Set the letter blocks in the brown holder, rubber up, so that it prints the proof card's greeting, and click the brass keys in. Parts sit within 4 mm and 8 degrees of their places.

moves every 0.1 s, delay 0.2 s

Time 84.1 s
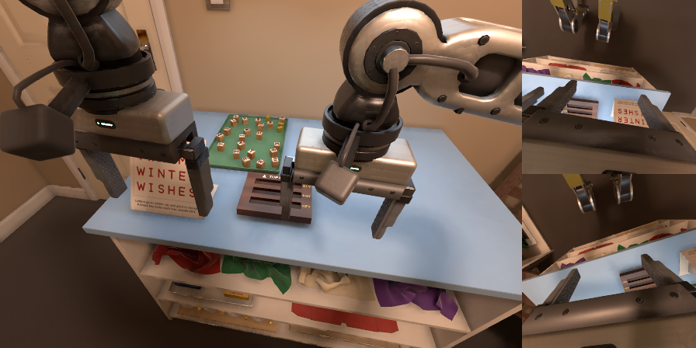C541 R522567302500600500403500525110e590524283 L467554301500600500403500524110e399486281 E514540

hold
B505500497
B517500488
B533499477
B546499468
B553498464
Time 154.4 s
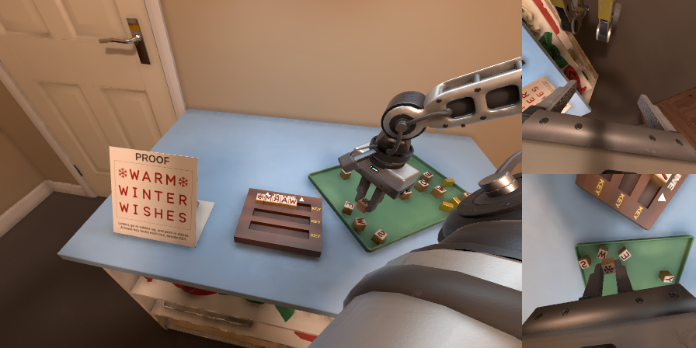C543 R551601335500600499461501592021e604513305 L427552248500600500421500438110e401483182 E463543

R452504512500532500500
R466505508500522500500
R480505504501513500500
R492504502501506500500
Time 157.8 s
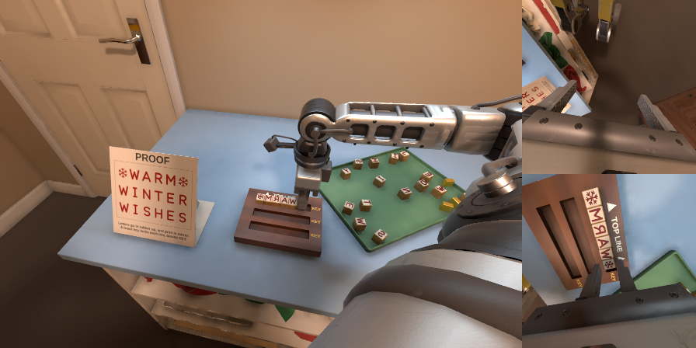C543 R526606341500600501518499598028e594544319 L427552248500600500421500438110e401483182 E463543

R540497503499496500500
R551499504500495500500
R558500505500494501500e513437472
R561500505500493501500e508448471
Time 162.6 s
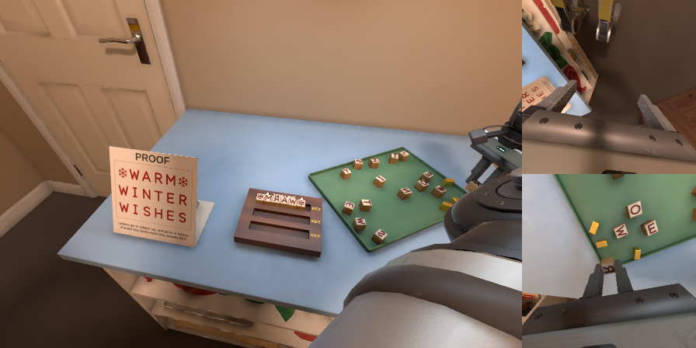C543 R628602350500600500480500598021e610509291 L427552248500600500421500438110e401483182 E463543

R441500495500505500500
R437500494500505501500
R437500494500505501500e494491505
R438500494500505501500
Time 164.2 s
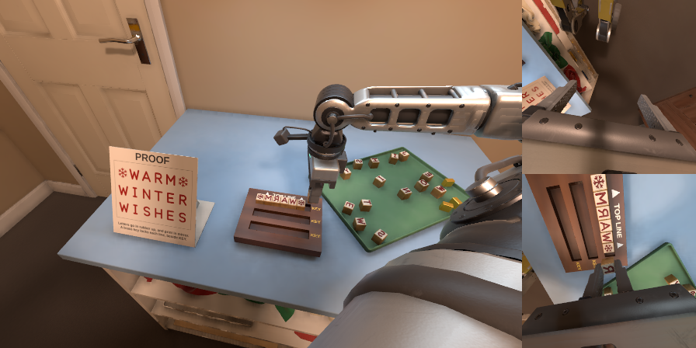C543 R524601339500600499512501599021e594545319 L427552248500600500421500438110e401483182 E463543

R447504494500504500500
R461504495500503500500e461519513
R476505497500502500500e478505508
R490504499e491499504
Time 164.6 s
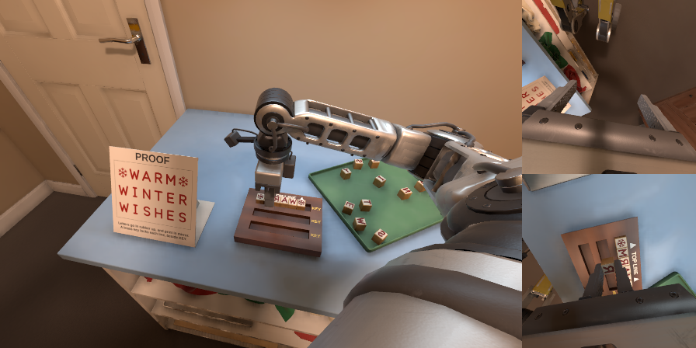C543 R502602337500600500518500598021e572563327 L427552248500600500421500438110e402483182 E463543

R497503499
R500502500
hold
hold
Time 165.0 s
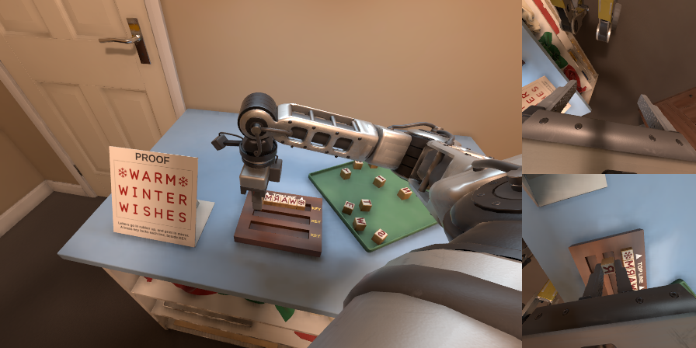C543 R499603336500600500518500598021e569562328 L427552248500600500421500438110e401483182 E463543

R500503500
R501506500
R501509500
R500510500
R500509500
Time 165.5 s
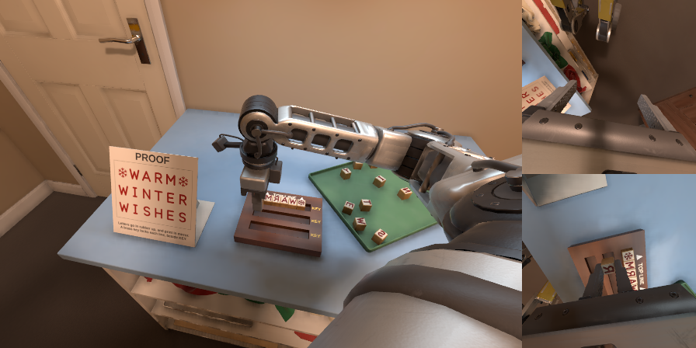C543 R499605336500600500518500598021e570563328 L427552248500600500421500438110e401483182 E463543

R500507500
R500505500
R500505500
R499505500
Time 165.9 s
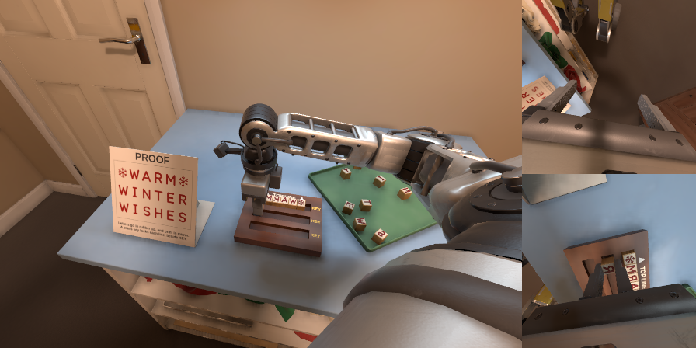C543 R500609336500600500518500598021e570564327 L427552248500600500421500438110e401483182 E463543

R499506500
R499505500
R499504500
hold
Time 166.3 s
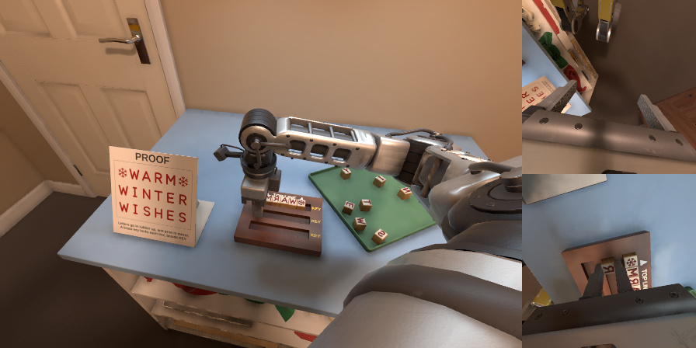C543 R499611336500600500518500598021e570565327 L427552248500600500421500438110e401483182 E463543

R499501500
hold
hold
R500500500
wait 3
R500500500500500500515
R500500500500500500507
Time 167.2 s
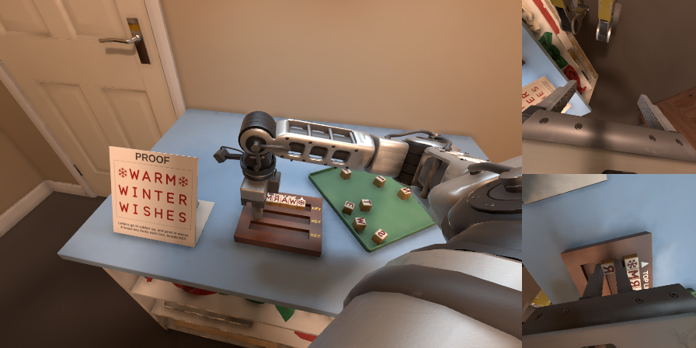C543 R499611336500600500518500598021e570565327 L427552248500600500421500438110e401483182 E463543

hold
hold
R500499500
R500496500
R499491501
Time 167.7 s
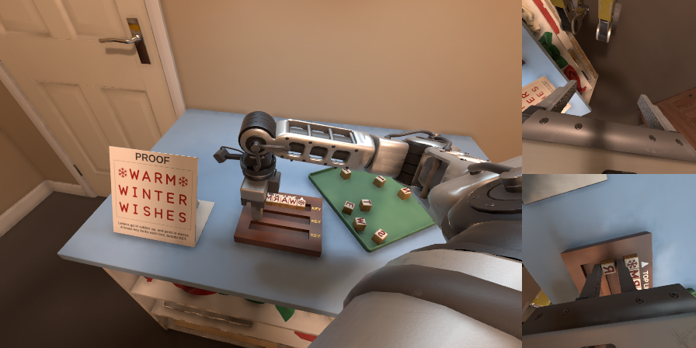C543 R499611336500600500518500598028e570565327 L427552248500600500421500438110e401483182 E463543

R500485501
R503483501500501500504
R510486503500502500500
R521492505500504500500
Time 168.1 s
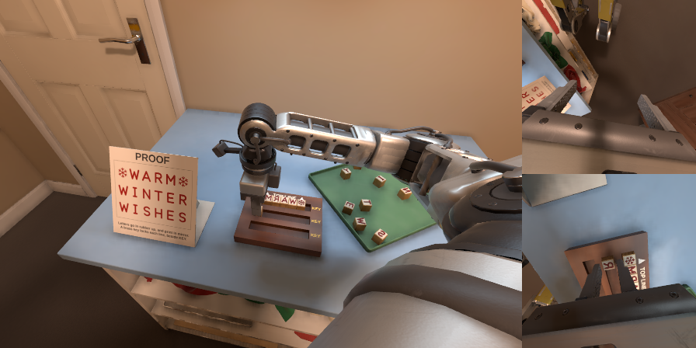C543 R499606337500600500519500598031e570563328 L427552248500600500421500438110e401483182 E463543

R536497509500508500500
R549500513499511500500
R556500515499512500500
R558500515500512500500
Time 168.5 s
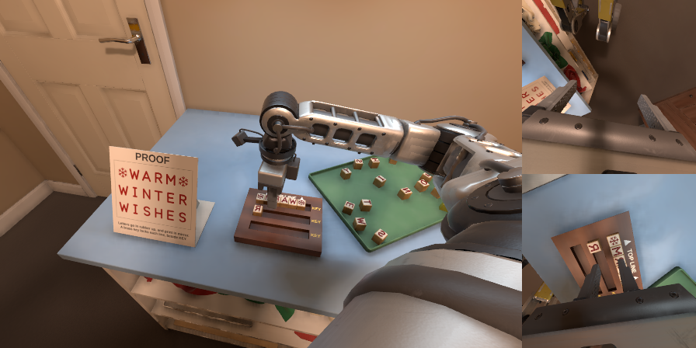C543 R514604341500600500530500595032e584554324 L427552248500600500421500438110e402483182 E463543

R559500515500512500500
R559499516500513500500
R559499516500513500500
R560500516500513500500
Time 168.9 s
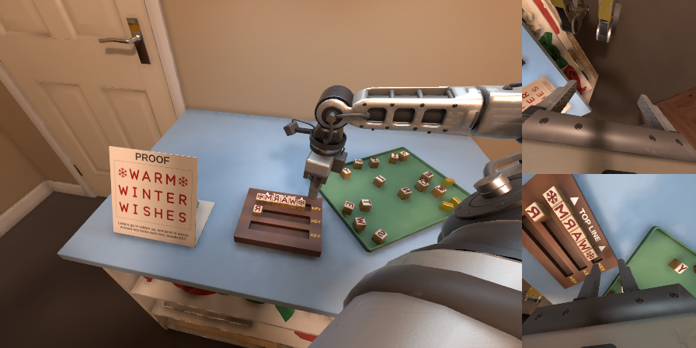C543 R539604348500600500547500588032e600530314 L427552248500600500421500438110e401483182 E463543

R560500516500513500500
R560500516500513499500e504474484
R559499516500512499500e504485487
R559500516500512500500e504491489
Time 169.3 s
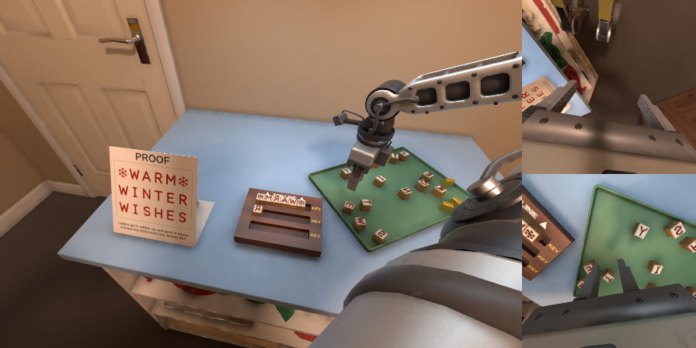C543 R565604355500600500563500577032e603512306 L427552248500600500421500438110e401483182 E463543

R560500516500513500500
R559500516500513499500
R559500516500513499500
R557502515500512500500
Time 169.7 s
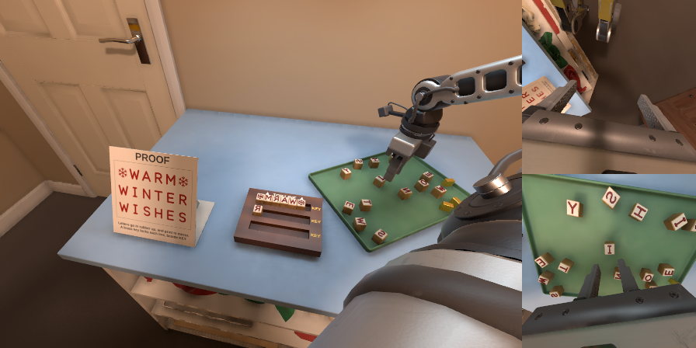C543 R591604362500600500577500564032e604510303 L427552248500600500421500438110e401483182 E463543

R552503514501511500500
R542504511501509499500
R527504507500506499500
R514505503
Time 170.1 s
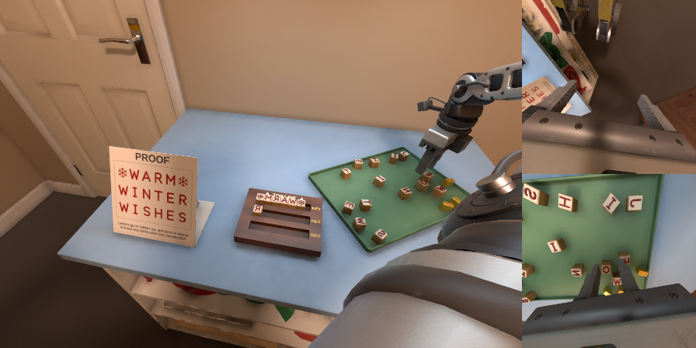C543 R613605368499600500586500550032e605515305 L427552248500600500421500438110e401483182 E463543

R506504502500501499500
hold
hold
R499504500
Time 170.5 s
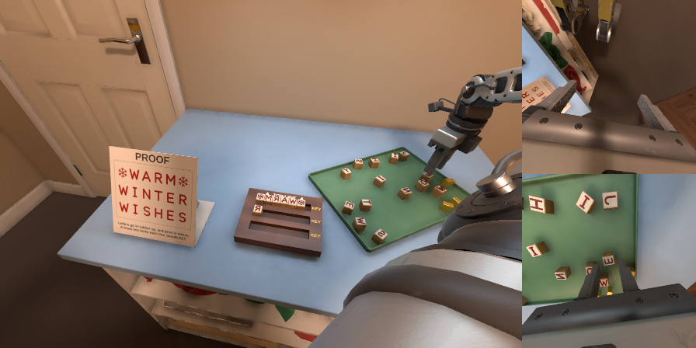C543 R617606369500600500588500548032e604518307 L427552248500600500421500438110e401483182 E463543

R499508500
R500511500
R500512500
R500512500
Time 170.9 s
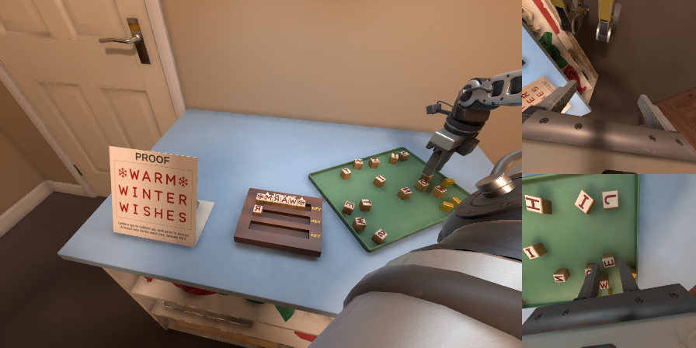C543 R617609369500600500588500548032e604519307 L427552248500600500421500438110e401483182 E463543

R500510500
R500507500
R500504500
hold
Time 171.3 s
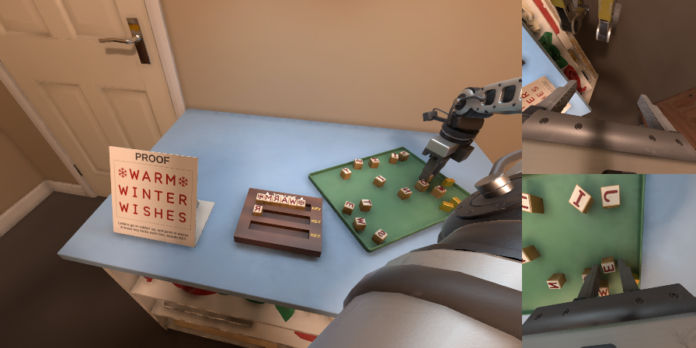C543 R617613369500600500588500548032e604522309 L427552248500600500421500438110e401483182 E463543

hold
R500500500500500500480
hold
hold
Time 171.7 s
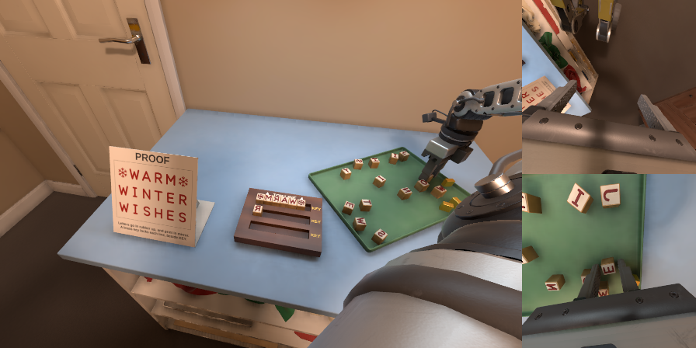C543 R617614369500600500588500548021e604522309 L427552248500600500421500438110e401483182 E463543

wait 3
R500496500
R500491500
R500484500
R499478500
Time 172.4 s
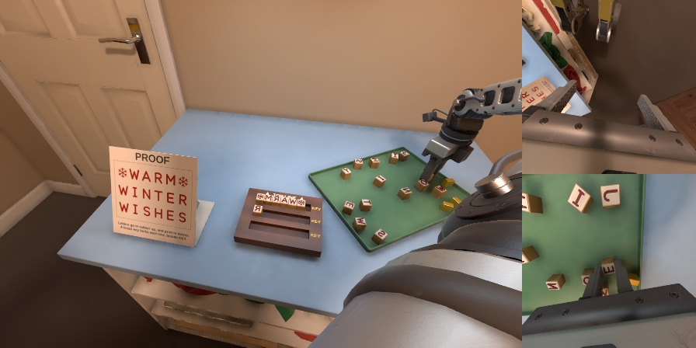C543 R617612369500600500588500548021e604521308 L427552248500600500421500438110e401483182 E463543

R496477499500499501500
R490479497500498501500
R477486493500495500500
R464493489500492500500
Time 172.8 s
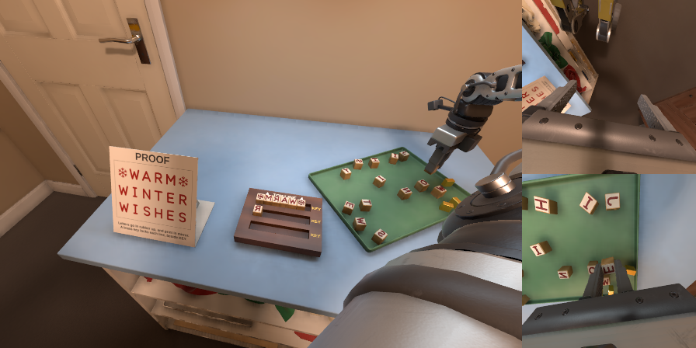C543 R615603369500600500587500549021e605515305 L427552248500600500421500438110e401483182 E463543

R452498486500489500500e501487491
R445499484499487500500
R441500484500487501500
R442500483500487501500
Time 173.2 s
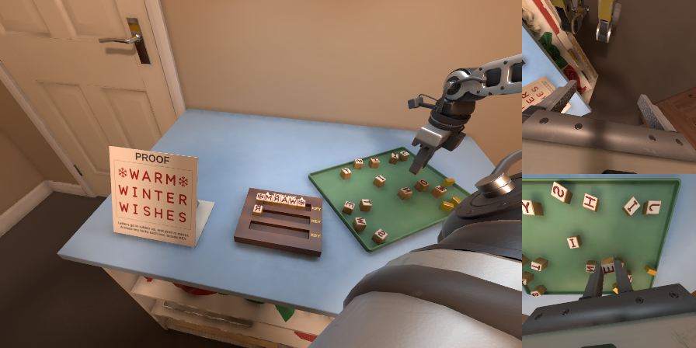C543 R595601363500600500578500562021e605509302 L427552248500600500421500438110e402483182 E463543

R442500483500487500500
R441500483499487500500
R441501483499487501500
R442501483500487501500
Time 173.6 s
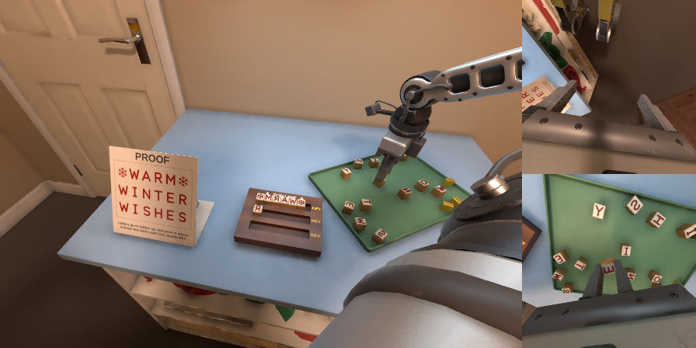C543 R570601355501600500565500576021e603508304 L427552248500600500421500438110e402483182 E463543

R442500483500487500500
R442500483500487500500
R442501483499487501500
R442500483500487501500e482573523
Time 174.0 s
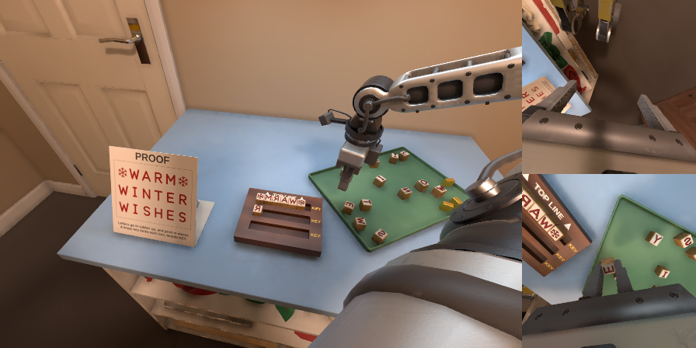C543 R545601348500600500548500588021e602520311 L427552248500600500421500438110e402483182 E463543

R442500484500487500500e469576524
R442500484500487500500
R446502484500488500500
R454504486500489500500
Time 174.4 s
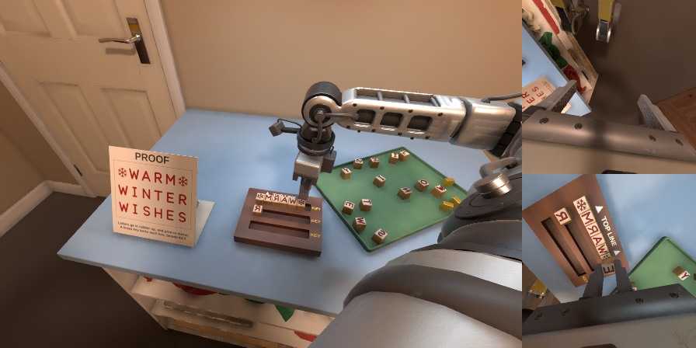C543 R519601340500600500530500595021e589551321 L427552248500600500421500438110e401483182 E463543

R468505491500492500500
R482505495500496500500
R493504497
R498503499
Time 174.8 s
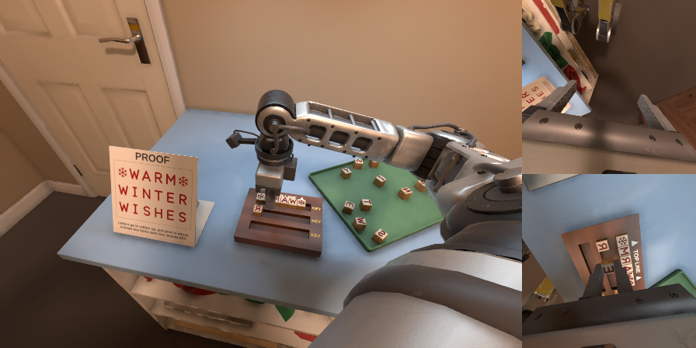C543 R505602336500600500519500598021e575562326 L427552248500600500421500438110e402483182 E463543

hold
hold
hold
R500503500
R500507500
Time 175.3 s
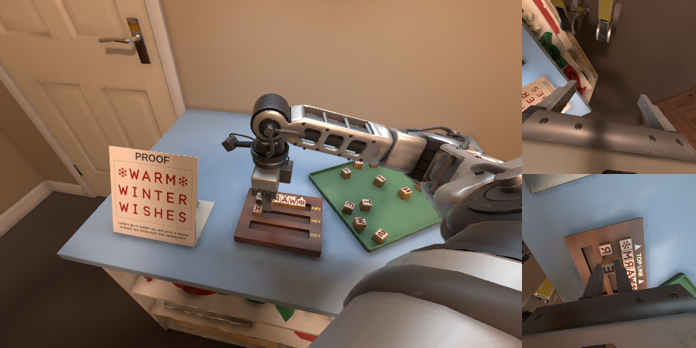C543 R504603335500600500519500598021e574563326 L427552248500600500421500438110e401483182 E463543

R500509500
R500509500
R500508500
R500507499
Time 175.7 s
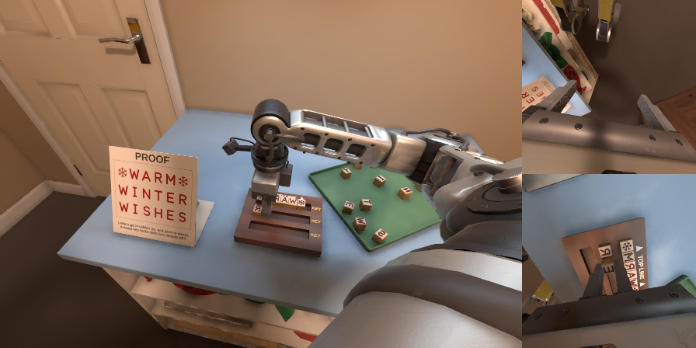C543 R504607336500600500519500598021e575564325 L427552248500600500421500438110e401483182 E463543

R500506499
R500505500
R499505501
R499506501
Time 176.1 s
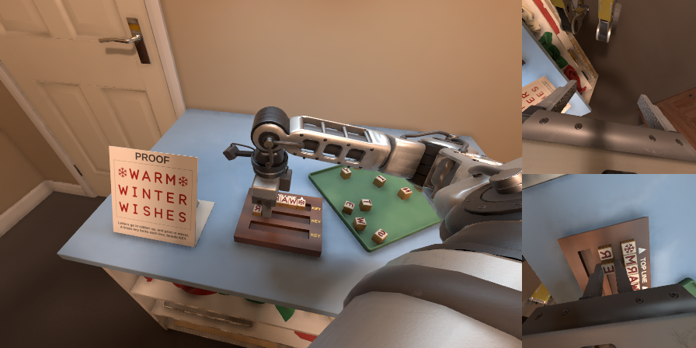C543 R504609335500600500519500598021e575564325 L427552248500600500421500438110e401483182 E463543

R498505500
R498504500
hold
hold
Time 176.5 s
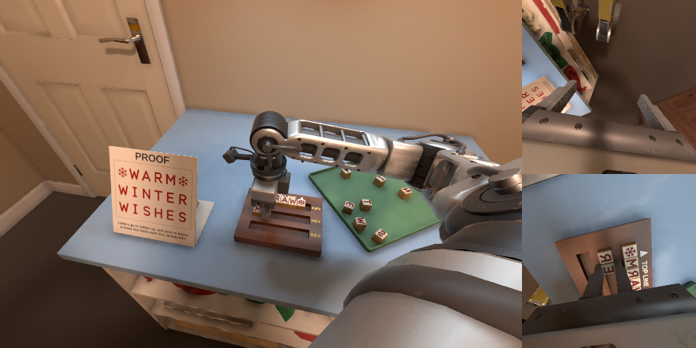C543 R504611335500600500519500598021e574565324 L427552248500600500421500438110e401483182 E463543

R500501500500500500514
R500501500500500500507
hold
hold
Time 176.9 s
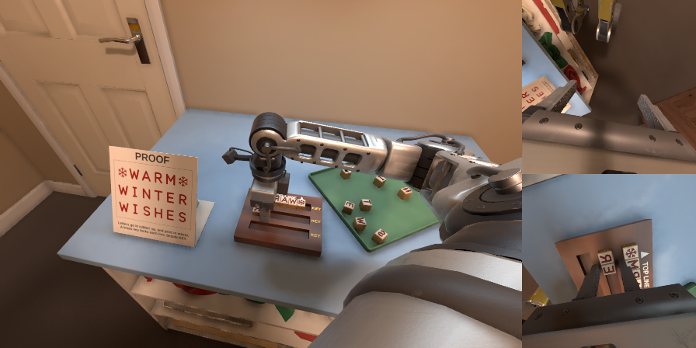C543 R504612335500600500519500598029e574565324 L427552248500600500421500438110e401483182 E463543

hold
R500497500
R500494500
R500489500
R500483500500500500504
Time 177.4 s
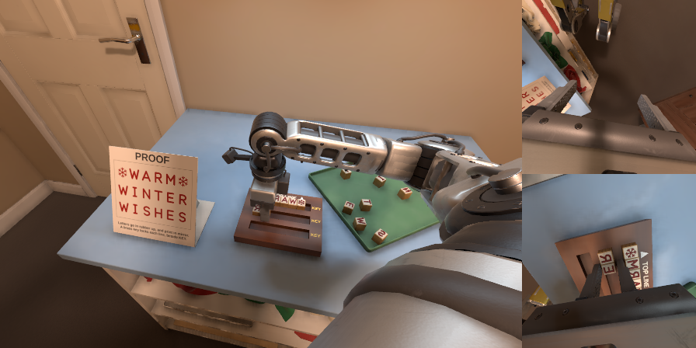C543 R504610335500600500519500598028e574565325 L427552248500600500421500438110e401483182 E463543

R505483501500503500500
R512488502500507500500
R524494503500516500500
R537498504500525500500
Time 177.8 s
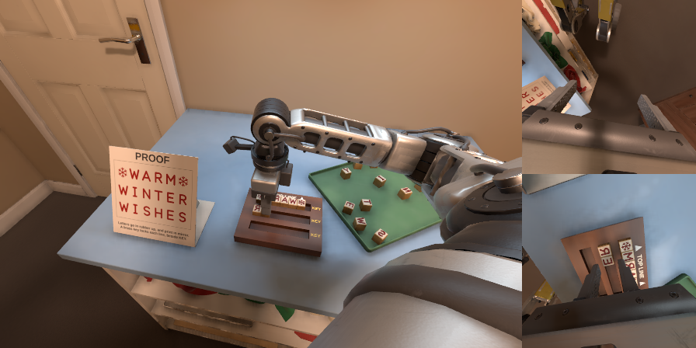C543 R506604336500600500523500597032e576562325 L427552248500600500421500438110e402483182 E463543

R548500505500531500500
R553500506499535500500
R555500506499536500500
R554500506500536500500
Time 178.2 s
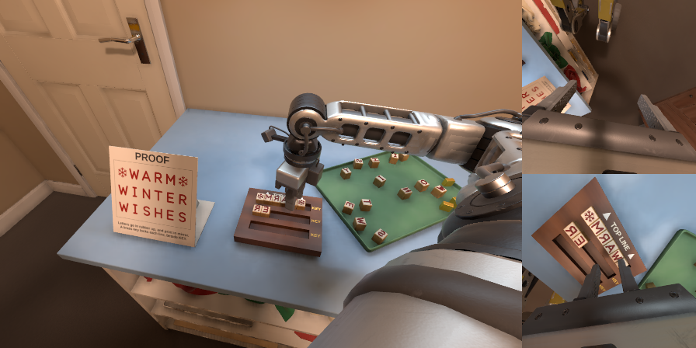C543 R525604338500600500563500578032e594545318 L427552248500600500421500438110e401483182 E463543

R554499507500537500500
R555499508500537500500
R553500507501535500500
R548502506501531500500
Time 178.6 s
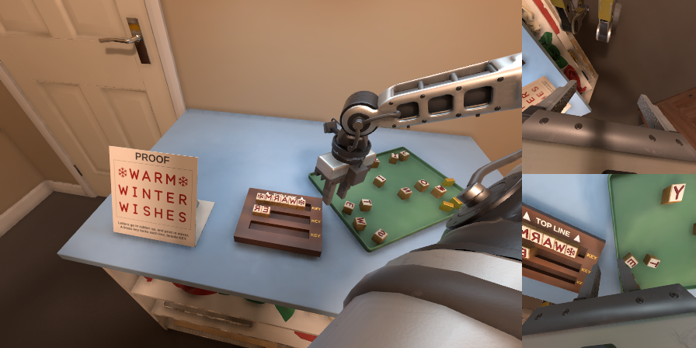C543 R549604341500600499594500533032e601511309 L427552248500600500421500438110e401483182 E463543

R536503505500523500500
R523504503500514499500
R511504501500507499500
R504503500
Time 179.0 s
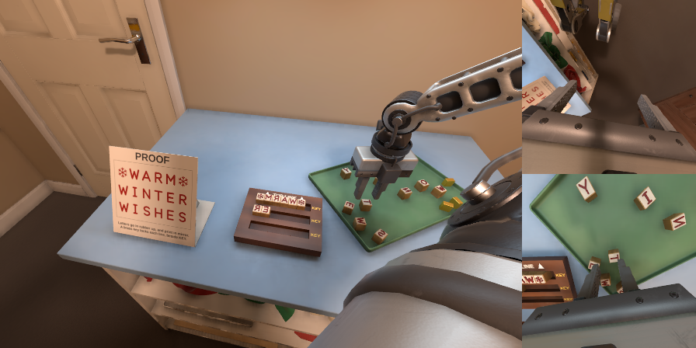C543 R565605343500600500600500497032e601502303 L427552248500600500421500438110e401483182 E463543

R500502500
R500501500500500500500
hold
R500500500
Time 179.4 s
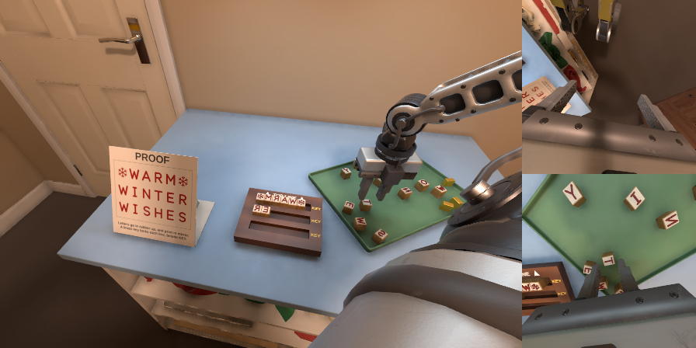C543 R566606343500600500600500495032e601502304 L427552248500600500421500438110e401483182 E463543

hold
R499502500
R499506500500499500500
R500509500
R501512500
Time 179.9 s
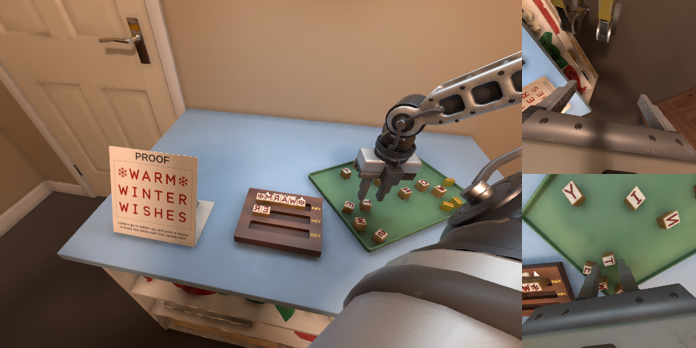C543 R565607343500600500600500495032e601503304 L427552248500600500421500438110e402483182 E463543

R500512500
R500511500
R500508500
R500505500
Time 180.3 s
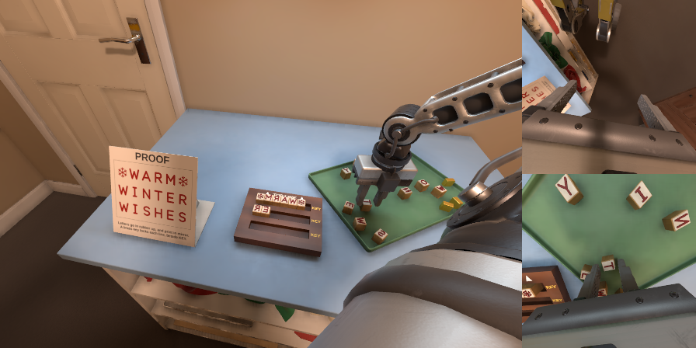C543 R566612343500600500600500496032e601506306 L427552248500600500421500438110e401483182 E463543

hold
hold
R500500500500500500480
hold
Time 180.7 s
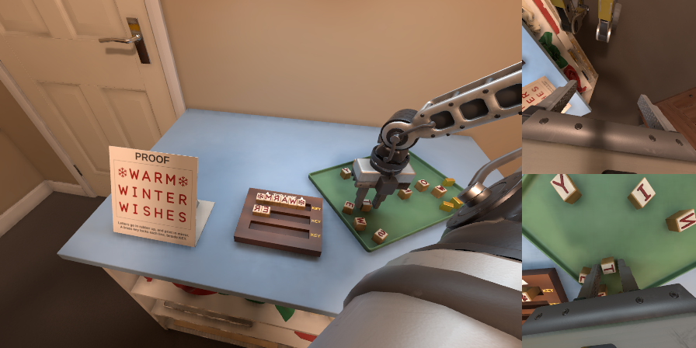C543 R566613343500600500600500496032e601507307 L427552248500600500421500438110e401483182 E463543

hold
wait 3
R500497500
R500492500
R500484500
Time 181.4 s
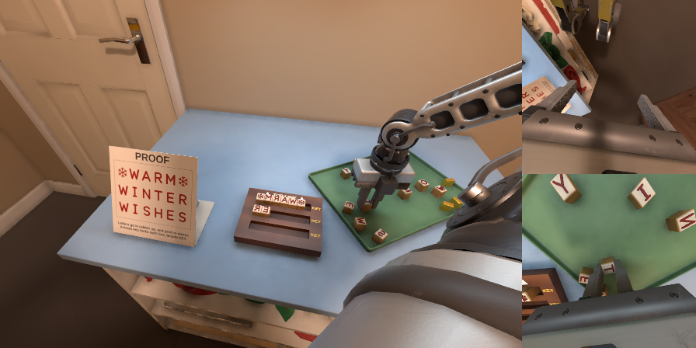C543 R566613343500600500600500496021e601507307 L427552248500600500421500438110e401483182 E463543

R499478500
R496476500500497500500
R491479499499493500500
R478486496499484500500
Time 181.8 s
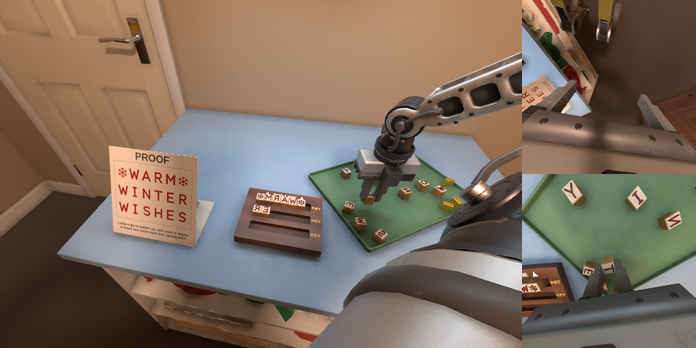C543 R565604344500600501600500497021e601501303 L427552248500600500421500438110e401483182 E463543

R466493495500475500500
R456498493500468500500e502526516
R450500493500464500500
R451501493500465500500
